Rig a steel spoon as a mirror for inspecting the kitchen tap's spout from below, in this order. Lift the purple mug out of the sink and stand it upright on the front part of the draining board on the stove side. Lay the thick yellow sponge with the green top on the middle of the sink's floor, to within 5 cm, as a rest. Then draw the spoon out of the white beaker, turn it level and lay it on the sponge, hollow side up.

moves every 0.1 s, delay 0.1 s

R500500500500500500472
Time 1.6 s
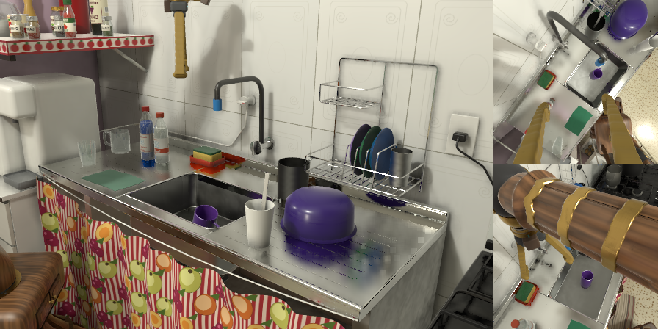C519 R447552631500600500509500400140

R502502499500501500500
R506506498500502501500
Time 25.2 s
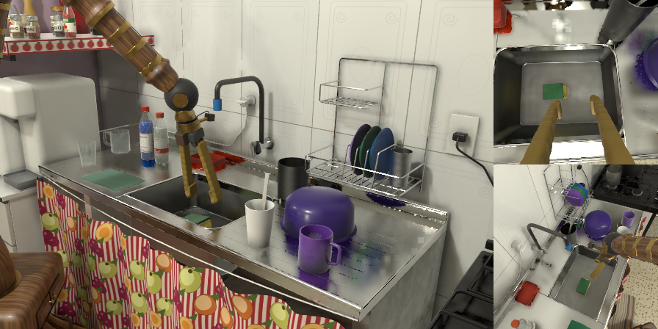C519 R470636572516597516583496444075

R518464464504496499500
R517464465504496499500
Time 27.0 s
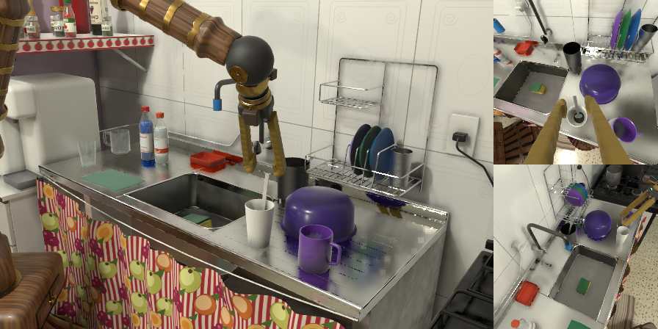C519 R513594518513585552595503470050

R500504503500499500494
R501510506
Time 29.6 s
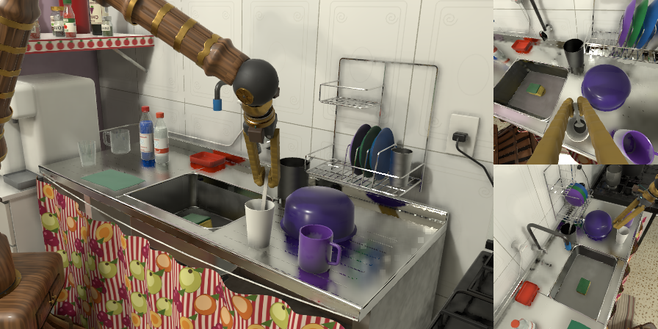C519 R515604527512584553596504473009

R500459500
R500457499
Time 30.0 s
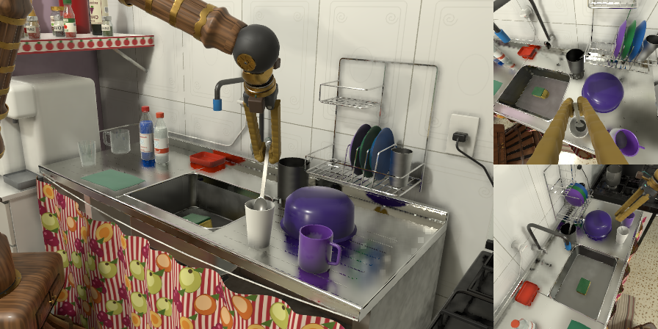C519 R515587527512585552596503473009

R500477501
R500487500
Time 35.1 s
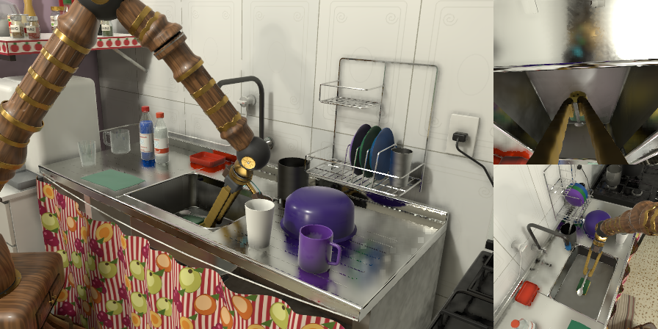C519 R475664585462583541440511421009

R500502500500500500500
hold
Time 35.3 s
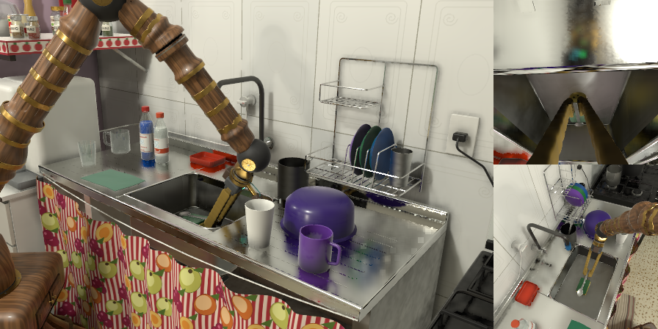C519 R475665585462583541440511421009

hold
hold
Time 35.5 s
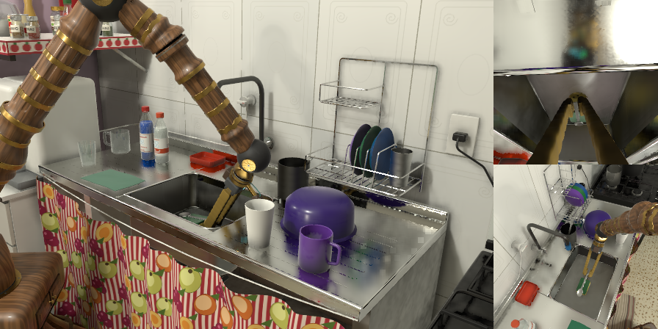C519 R475665585462583541440511421015

hold
hold
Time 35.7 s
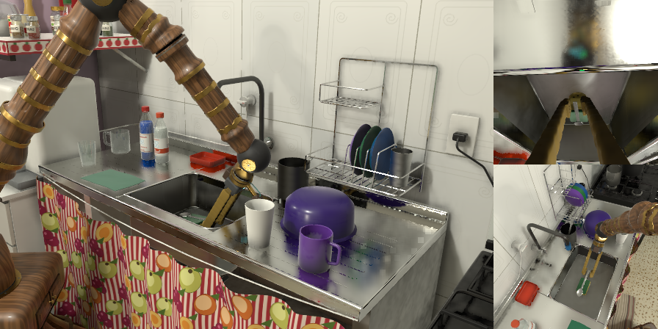C519 R475665585462583541440511421032

hold
hold
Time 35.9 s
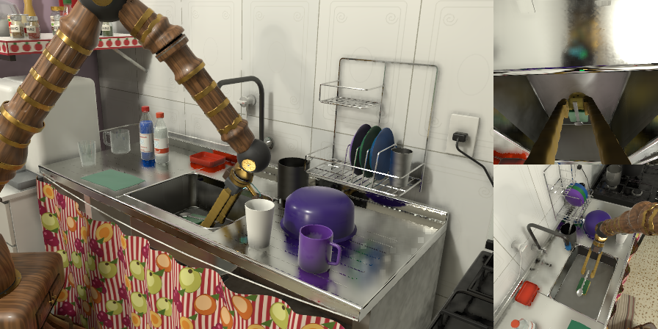C519 R475665585462583541440511421040

hold
R501496498
R503491496
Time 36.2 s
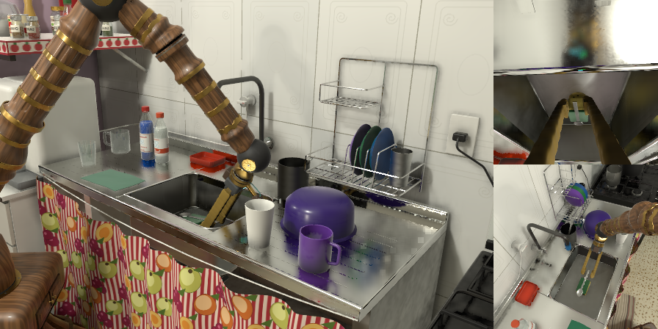C519 R475665585462583541440511421040

R506483494
R507475491
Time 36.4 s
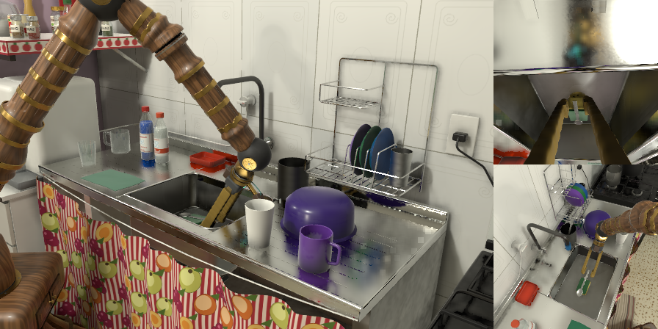C519 R476663584462583541440512421040

R506467488
R505461486
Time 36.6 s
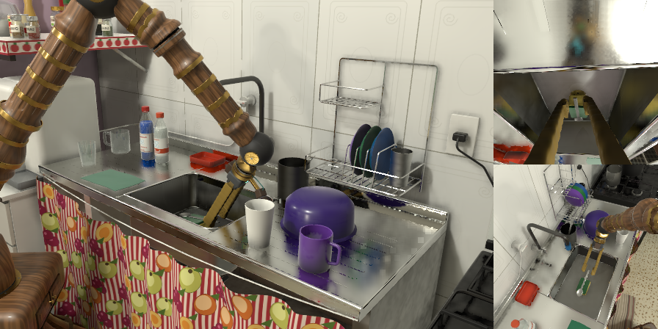C519 R477658582462583541440512421040

R503455486
R500454486
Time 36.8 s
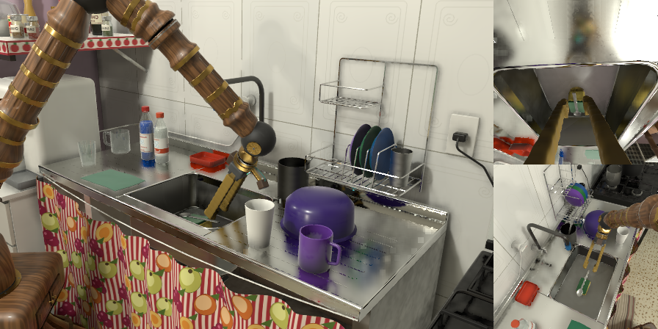C519 R479649579462583541440512421040

R498453486
R498453487
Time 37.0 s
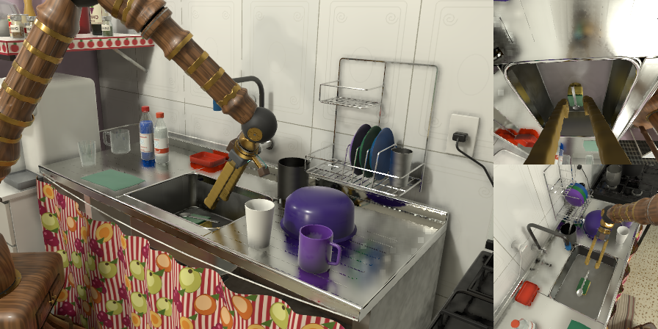C519 R479639576462583541440512421040

R498458488
R498465490
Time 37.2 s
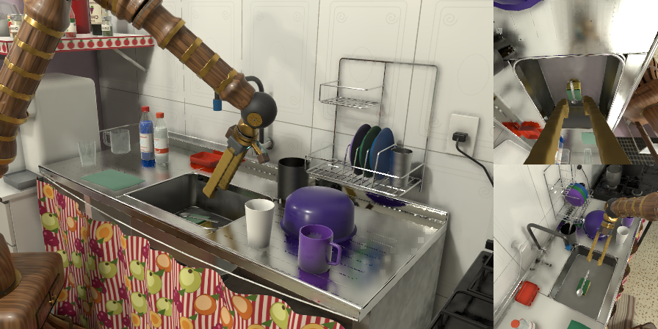C519 R478631574463583541440512421040

R498476493
R499485496
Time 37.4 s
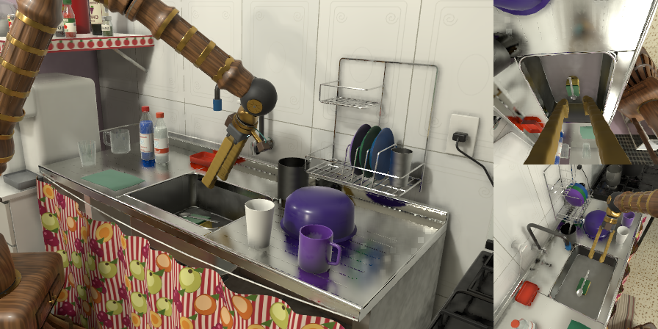C519 R478620571463583541440512421040

R500494498
hold
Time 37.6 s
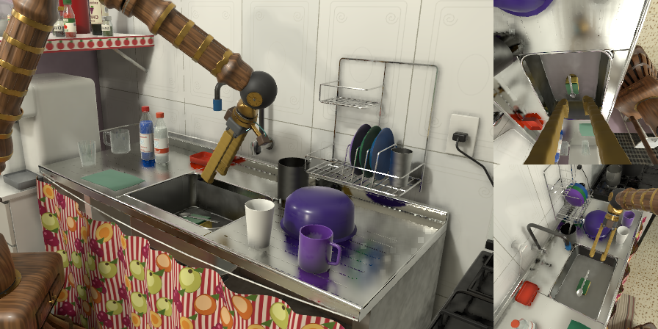C519 R478617570462583541440512421040

R500500500
hold
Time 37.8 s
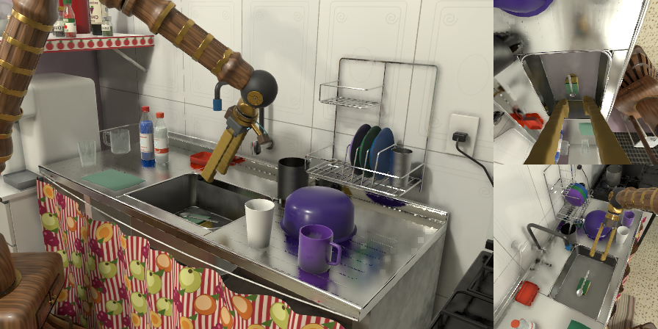C519 R478616570462583541440512421040

hold
hold
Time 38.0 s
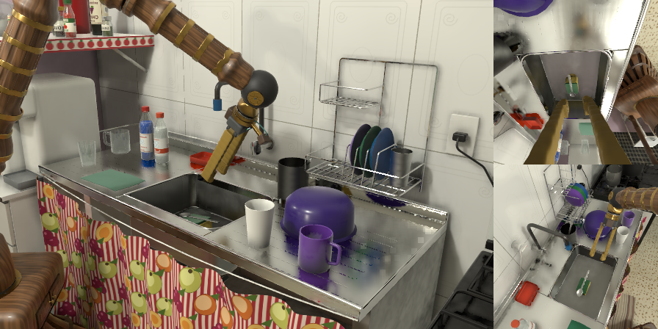C519 R478616570462583541440512421040

hold
hold
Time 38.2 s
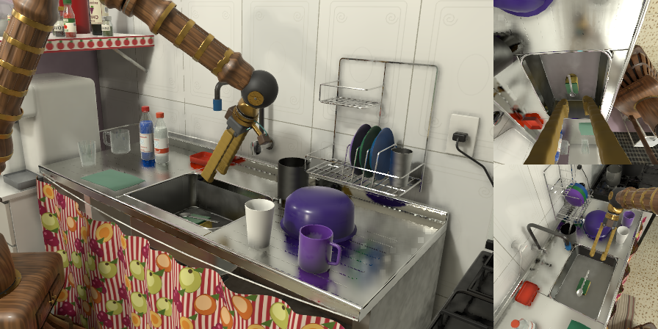C519 R478616570462583541440511421040

hold
hold
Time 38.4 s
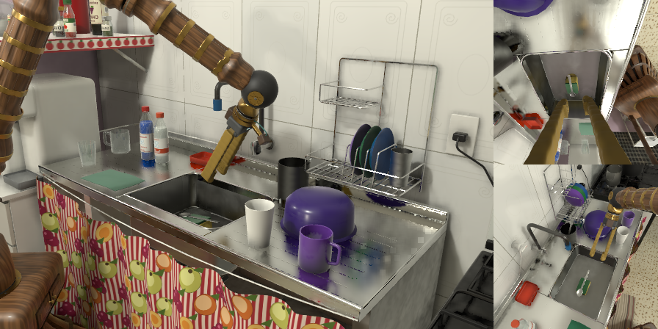C519 R478616570462583541440511421040

hold
hold
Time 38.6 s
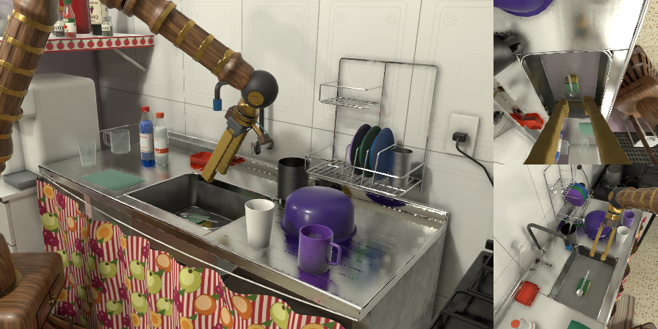C519 R478616570462583541440511421040

done
